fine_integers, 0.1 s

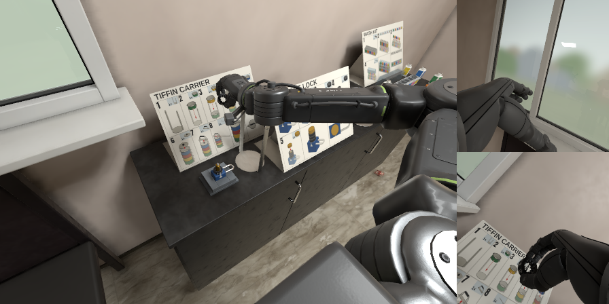R 564 -304 316, 61 -3 -79, 79 -6 61, 25, tips 12 20 105, 20 57 105, 5 58 105, -9 36 47, -18 36 43. L 339 358 638, 80 -39 -46, -57 -75 -34, 81, tips 13 10 103, 18 -89 104, 3 -89 105, -11 -90 102, -24 -88 86. Base. Head -32 46. Camera 119 -43 634, 59 -37 -72, -53 -85 0
56387,-30449,31621,19079,17730,6136,2510,1174,1995,10459,1993,5748,10530,509,5781,10509,-895,3632,4673,-1842,3550,4295,33852,35848,63811,24174,-10963,16135,8060,1264,1030,10332,1775,-8899,10427,331,-8948,10526,-1057,-9013,10209,-2364,-8787,8575,0,0,0,-5575,8043

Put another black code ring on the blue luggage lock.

54066,-27231,26360,21062,19706,3481,1009,1271,3187,10177,1890,5074,10359,510,5306,10307,-865,3609,4677,-1808,3550,4306,33861,35885,63799,24175,-10970,16130,8060,1263,1028,10332,1775,-8898,10428,331,-8947,10526,-1057,-9014,10208,-2364,-8786,8575,4,-2,-1,-5563,8038
